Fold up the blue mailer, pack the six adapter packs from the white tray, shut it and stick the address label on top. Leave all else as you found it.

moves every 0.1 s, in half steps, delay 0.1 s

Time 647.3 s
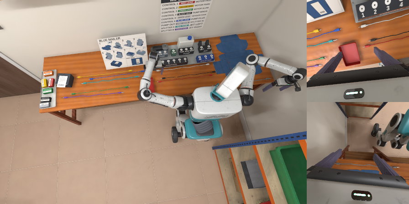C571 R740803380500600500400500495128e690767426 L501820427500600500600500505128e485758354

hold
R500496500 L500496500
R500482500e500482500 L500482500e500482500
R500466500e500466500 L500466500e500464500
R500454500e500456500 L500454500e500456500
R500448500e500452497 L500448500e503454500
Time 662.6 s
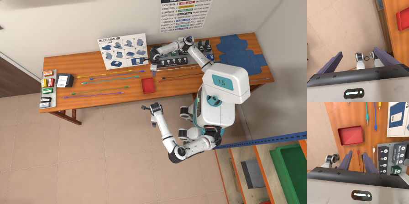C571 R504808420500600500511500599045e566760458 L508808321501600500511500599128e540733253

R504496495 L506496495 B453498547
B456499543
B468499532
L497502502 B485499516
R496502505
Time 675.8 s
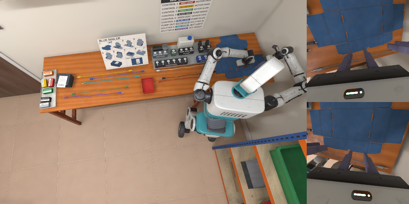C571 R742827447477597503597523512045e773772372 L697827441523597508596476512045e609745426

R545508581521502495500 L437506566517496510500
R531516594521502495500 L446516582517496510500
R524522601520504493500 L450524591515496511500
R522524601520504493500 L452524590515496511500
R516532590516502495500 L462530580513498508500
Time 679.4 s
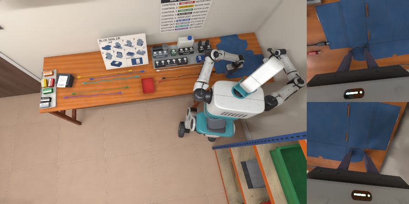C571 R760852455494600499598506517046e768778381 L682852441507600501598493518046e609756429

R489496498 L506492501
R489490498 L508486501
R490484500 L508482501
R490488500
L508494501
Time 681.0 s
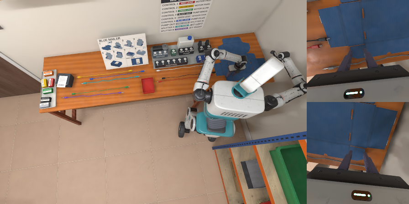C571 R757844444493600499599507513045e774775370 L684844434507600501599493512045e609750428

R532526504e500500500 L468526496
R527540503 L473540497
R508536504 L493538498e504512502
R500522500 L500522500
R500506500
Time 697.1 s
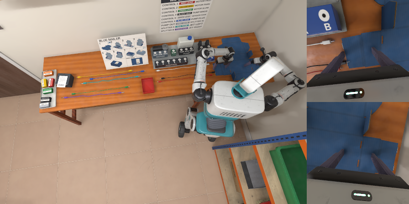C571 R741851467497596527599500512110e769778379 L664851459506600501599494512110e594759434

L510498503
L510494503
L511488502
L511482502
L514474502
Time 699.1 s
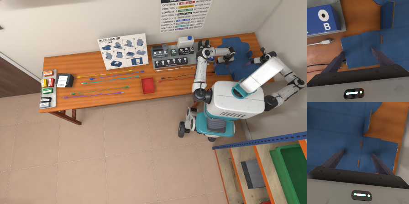C571 R741851467497596527599500512110e769778379 L664851459505600501599495512110e595758434

L531458505503502480500
L536456506503502478500
L545458507501500474500
L546464506503500473500
L530480503
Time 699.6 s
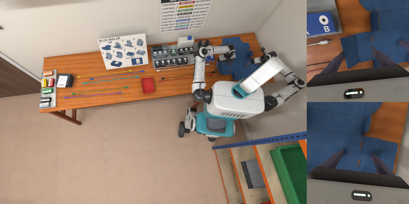C571 R741851467497596527599500512110e769778379 L671839460522597503597478512110e587755434

L514492502500500493500
hold
hold
L519516506499500508500
L535530507499500518500
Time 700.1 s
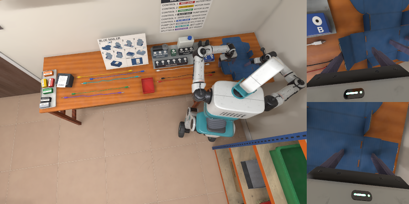C571 R741851467497596527599500512110e769778379 L674838460526596503596474512110e590755434

L537542503498500521500
L528550502497500517500
L518550501498500511500
L514544502499500506500
L510520503500500503500
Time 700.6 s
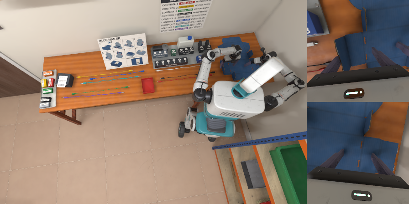C571 R741851467497596527599500512110e769778379 L681849461511599501599489512110e607763431

L507498502
L510476503500500497500
L515460504501500494500
L522452506501500492500
L528450504502500489500
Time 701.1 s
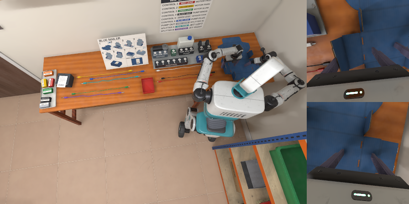C571 R741851467497596527599500512110e769778379 L683845461512599502599488512110e608761431

L535452507503500483500e490478500
L539462506502500479500e488480501
L549478509501500482500e500498497
L556494509501500484500
L555506507503500483500
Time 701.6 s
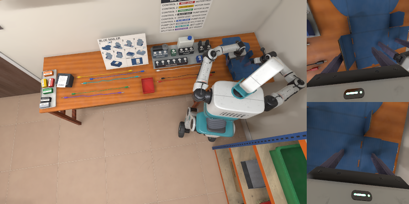C571 R741851467497596527599500512110e769779379 L694833462528596504595472511110e608758430

L545512507501500482500
L535516507503500483500
L530516508502500486500
L521512505501500492500
R496518498 L504504502
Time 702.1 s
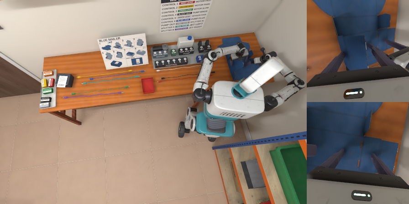C571 R741851467497596527599500512110e769779379 L703835463540591505591460510110e608762431

R496498498 L460480497499500506500
R490478497 L420452492498500514500
R461476494e495484511 L411420491497500520500
R429486490 L426400490497500522500
R413500489 L455402493497500520500
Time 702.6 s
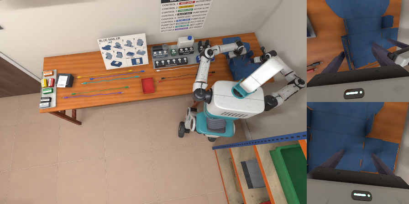C571 R735847466497596526599500512110e768777381 L689823462531595504594468511109e598750431

R420504489 L482418499496500515500
R450502492 L496450498497500510500
hold
hold
hold
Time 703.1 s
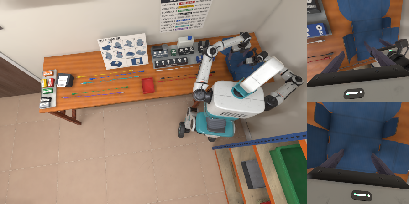C571 R722848465497596526599500512110e766777385 L685809461522597503597477511109e601744428

R500500500
hold
hold
L499500498
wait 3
R498500501 L498500501
R497500502 L497500502 B500500498
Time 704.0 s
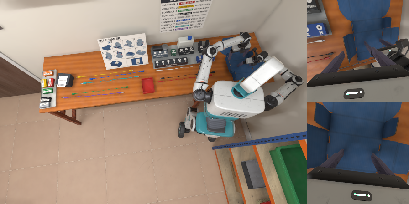C571 R722847465497596526599500512110e766777385 L685809461522597503597477511109e601744428

R495500504 L494500502 B500500495
R494500505 L494500502500498500500 B500500492
R492500506500498500500 L492500503 B500500490
R486500508500496500500 L488502504500498500500 B500500488
R483500510500496500500 L484502505500496500500 B500500486
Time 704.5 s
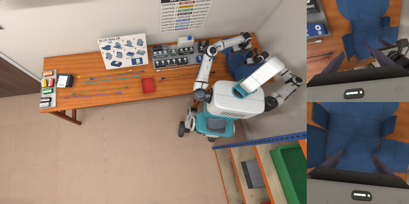C571 R723847464497596526599500511110e766777383 L687809460523597502597477510109e602744430

R479502513500496500500 L480500507500494500500e483490500 B500500484
R476502515500494500500 L477500509500494500500 B500500482
R473500517500494500500 L473500510498494501500 B500500481
R470500520500492500500 L470500510498494501500 B500500480
R467500522500492500500 L468500511500492500500 B500500478
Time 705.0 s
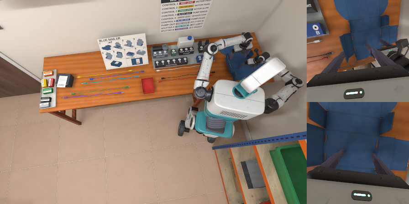C571 R725848462498597526600500509110e765778380 L689809460522597502597478509109e602742434

R464500522500492500500 L465500513501492502500 B500500477
R462500523500492500500 L463500514501492502500 B500500477
R462500526500492500500 L463500514500492500500 B500500477
R460500527502492499500 L461500514500492500500 B500500477
R460500527502490499500 L461500514500490500500 B500500478
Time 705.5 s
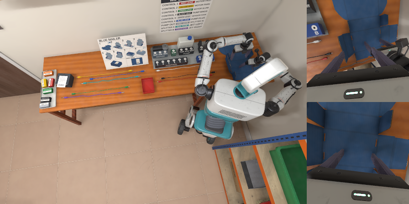C571 R726848462498597526600500508110e762779378 L690809459522597502597478508109e602741439

R462500526501490502500 L461500514500490500500 B500500478
R462500526501492502500 L461500514500492500500 B500500479
R462500523500492500500 L465500513498492501500 B500500480
R462500523500492500500 L465500513498492501500e470490500 B500500481
R465500523500492500500 L467500512500492500500 B500500483
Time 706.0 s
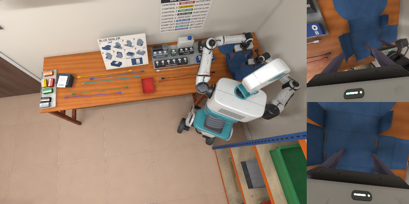C571 R726848462498597526600500509110e759779376 L689809460522597502597478508109e601740442

R468500521500492500500 L468500511500492500500 B500500485
R470500520500494500500 L470502510500494500500 B500500487
R474500519502494499500 L473500510500494500500 B500500489
R477498517502494499500 L477500509500494500500 B500500491
R481498511 L480500507 B500500493
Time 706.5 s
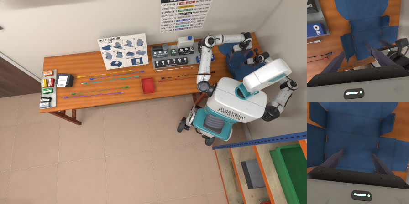C571 R724848463498597526599500510110e754779376 L687809460523597503597477510109e598739446

R484500509500498500500 L486500505498498501500
R486502508500496500500 L488500504498496501500
R490500507 L490500503
R495500504 L494500502
R497500502 L498500501
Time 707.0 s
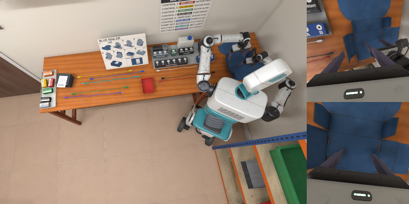C571 R721847465497597526599500512110e752779378 L685809461522597502597478512109e596739446

hold
hold
R500502500 L501500492500500500460
R501510502 L509500449500500500460
R503520500500498500500 L517498401501500502460
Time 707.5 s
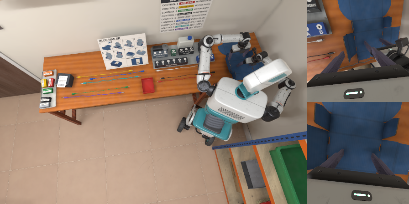C571 R721849465497597526599500512110e752780378 L686809457522597502597478512106e596738446

R503530500 L520498381500500503460
R503534500 L519506384500498503460e530468480
R503532500 L520538406498498501460e539482486
L524572428498500501460
L525586439498502501460
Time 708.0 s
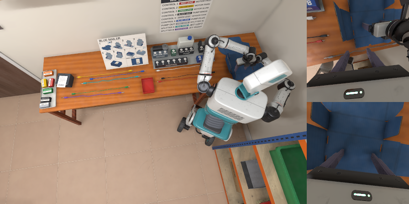C571 R721851465496596527599500513110e752781378 L691816428520598503597479513051e606733442

L523586443497502500460
L515586467499500498470
L506586491
L502576506e519528506
L501562512
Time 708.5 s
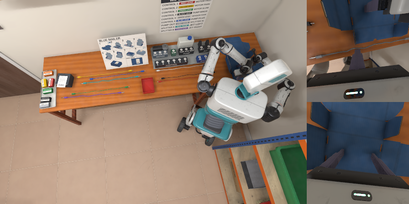C571 R721851465497596526599500513110e752781378 L694839420521598503597479512000e617741443

L499536518
L498512524
L499486526
L497472527
R502532499 L497466537
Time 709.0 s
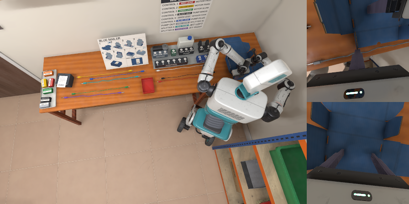C571 R721851465496596527599500513110e752781378 L693841425521598502597479512000e614742444

L496466545
L495470554
L492476560
L492486563
L492496563
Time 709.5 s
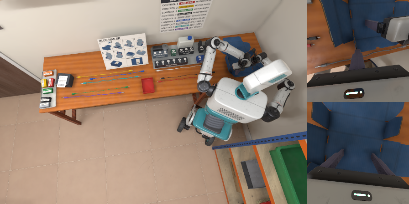C571 R721851466497596527599500512110e752781378 L692833435521598502597478512000e608742445

L492506563
L492514563
L492526560
L490526561501500504500e499516506
L488488565504498512500
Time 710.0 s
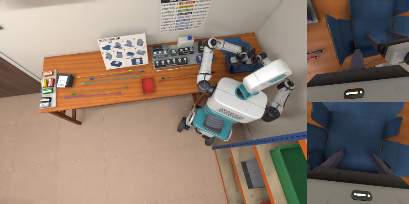C571 R721851466497596527599500512110e752781378 L690834450521598503597479512000e604746448

L489444573509498516500
L492444578509498516500
L491472583507498512500
L489492587505500511500
L491494589507500510500
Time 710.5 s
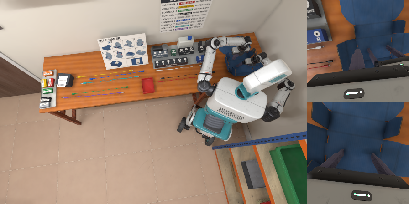C571 R721851466497596527599500512110e752781378 L687825473508599509599491512000e610745446

L490502594508498511500
L489512600508498511500
L489516600510500510500
L490520594509500509500
L493544562506500505500
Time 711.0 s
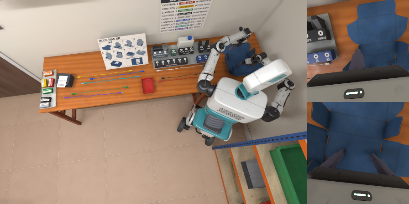C571 R721851466497596527599500512110e752781378 L684826499499599516599499513000e624755444

L501572524
L504580505
L504570495
L505542489
L505514484
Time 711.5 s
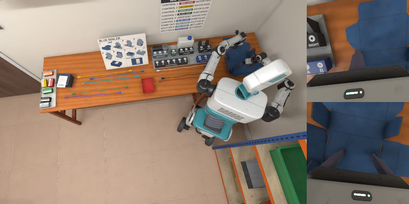C571 R721851466497596527599500512110e752781378 L684843500498598518599500513000e625764445

L505490479497500500500
L506478474e496470501
L508470467494500502500
L510468460493500500500
L515470452
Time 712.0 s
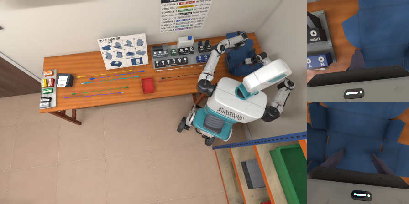C571 R721851466497596527599500512110e752781378 L684836493498599516599500513000e622756445

L515476447494502499500
L516484444492502499500
L513492443492500499500
L513502443493500500500
L515510442493500500500
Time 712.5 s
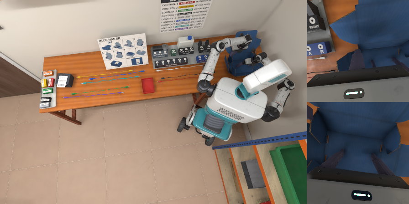C571 R721851466497596527599500512110e752781378 L687832479499599513599500513000e620750445

L513522443493500500500
L509530449493500500500
L505526469
L502518489
hold
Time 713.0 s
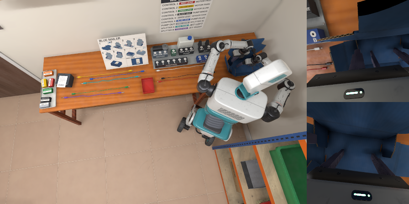C571 R721851466497596527599500512110e752781378 L689835469499599510599500513000e620750445

L500510503
R502528496
R502498496
R503458498
R515408504
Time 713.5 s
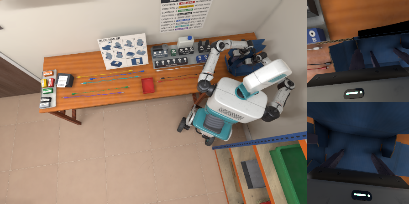C571 R722849465497597526599500512110e752781378 L690835469499600509599500513000e620750445

R530384503499496498460
R541408485499462491460
R545440467500422480460
R548458457501404474460
R546462459501400474460
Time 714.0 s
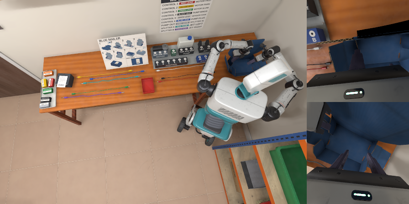C571 R732825459497597525581488557070e759768372 L690835469499600509599500513000e620750445

R548484465499400476460
R554508475501400474460
R556520479501400474460
R553522481502406476475
R535530490501438484500
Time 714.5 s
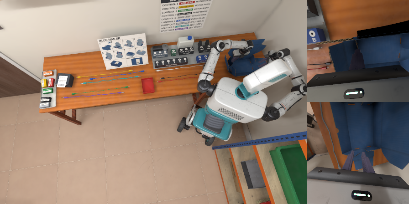C571 R745824452497597524507476597030e765768364 L690835469499600509599500513000e620750445

R513536501
R500528510
R498514514500500500500
R497506522497500500500
R496508532
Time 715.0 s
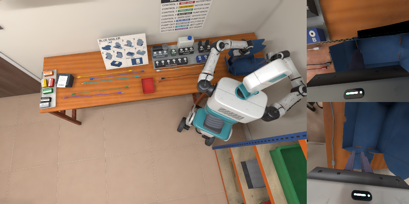C571 R748830453497597524488476596022e765771363 L690835469499600509599500513000e620750445

R495510541494500499500
R495512544492500499500
R495518544489500498500
R495522541488500497500
R496532538489502498500
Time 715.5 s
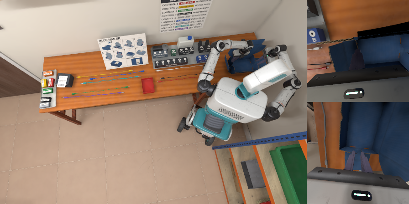C571 R747833465498599514487485598022e751770380 L690835469499600509599500513000e620750445

R496538535492502499500
R497532522496500498500
hold
hold
L499466506
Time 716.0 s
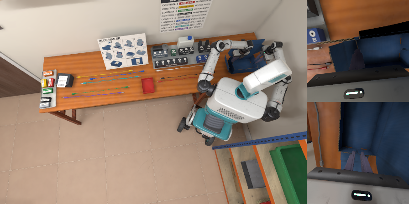C571 R746836469498599510487489599022e741771387 L689835469499600509599500513000e620750445

L498424501499494498540
R501516504 L495416489499458488540
L487438475498418477540e444440494
L482448471497400472540
L482450471496398474538
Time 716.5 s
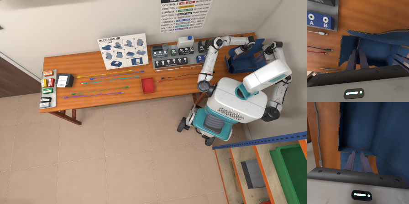C571 R746836469499599511487489599021e741771387 L686817464509599510579487559034e608736443

L474470474491398477500
L463490480485398479500e444462484
L457500485483398480500
L457498485483398480500
L455498483482400479500e441480487
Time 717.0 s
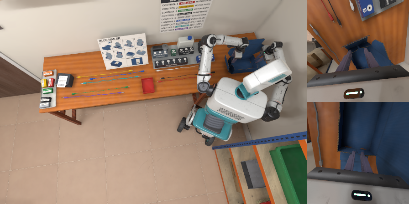C571 R746836469499599511487489599021e741771387 L677813458518598512502487599050e596727440

L457500485482400479500e437492492
L455500486483398480500e439502495
L455500486483398480500e438510496
L453512487479400475500e433524500
L450526489477402472500e422544505
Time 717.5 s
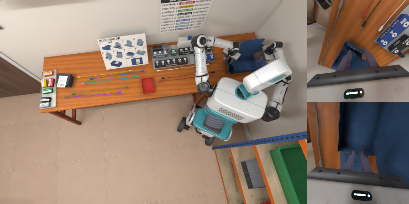C571 R746836469498599511487489599021e741771387 L663813453526595518415514551050e574727437

L449534491476402471500e421554503
L452536493477408472500e427558502
L478548497485442476500e449558508
L503560500496480481500e472562516
L512566503500496483500e482562516
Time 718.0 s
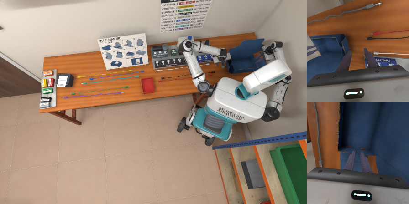C571 R746836469499599511487489599021e741771387 L654823452535591522408538489050e559740438

L521562505502500479500e484562512
L555544511506500464500e485574513
L589520514508500450500
L589502514507500455500
L575492512505500469500
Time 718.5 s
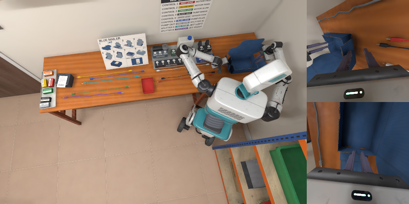C571 R746836469499599511487489599021e741771387 L671834454564572526427568490050e557762444

L567494510503500483500
L561500510e552508524
L554504510499500506500e565482524
L550506511497500517500e581460523
R498516501 L541508509496500532500
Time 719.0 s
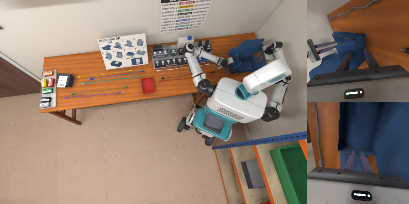C571 R746836469499599511487489599021e741771387 L687833456565571526428569491050e573761450

L533508508494500546500
L530508508493500555500
L526512506493500558500
L520526503493500558500
L512538499492500553500
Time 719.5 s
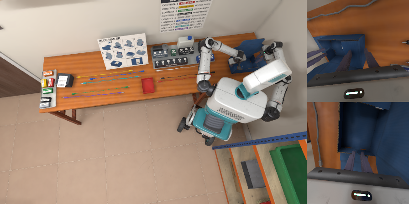C571 R746836470499599512487488598021e741771387 L694836457524595521404527488050e607747448

L506528498494500532500
hold
L497506502500500503500
hold
hold
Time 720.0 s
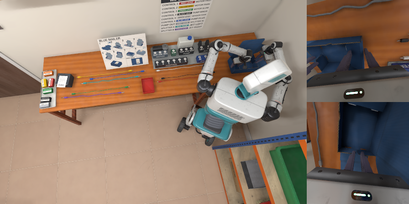C571 R746836470499599512487488598021e741771387 L695839456510598518402512487050e617749446

hold
R500518500 L484512502506500515529
R500522500 L470518502514504529500
R500524500 L466508508521528539500
R500526500 L472496516525554544500
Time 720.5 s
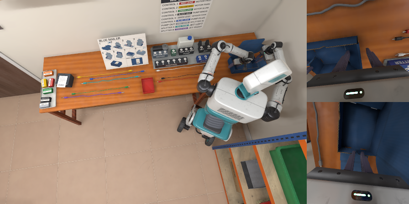C571 R746836470499599512487488598021e741771387 L690841457497597526400500492076e621749444

L485490521524568549500
L498488524517572554500
L505486531509576560500
L508484534499580563500
L514492529487580564500
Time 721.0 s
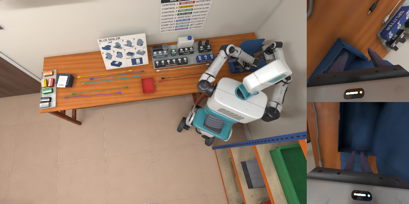C571 R746836470499599511487488599021e741771387 L689837463479584549428452550080e635747436

L519502523479572560500e535540487
L508512511486544538500
L495518506493516515500
L492522503
L494524502
